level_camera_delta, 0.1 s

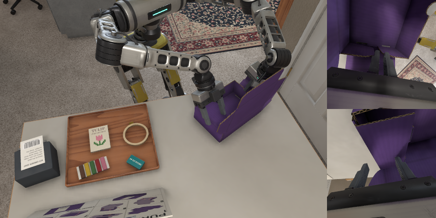R 180 725 504, 33 84 -44, 80 0 60, 65. L 338 749 649, -18 97 16, -58 -24 78, 11. Base. Camera 822, -1 80 60, 100 2 0

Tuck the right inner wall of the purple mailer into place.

R505530503501500501481 L501503499500500500501 B500500500
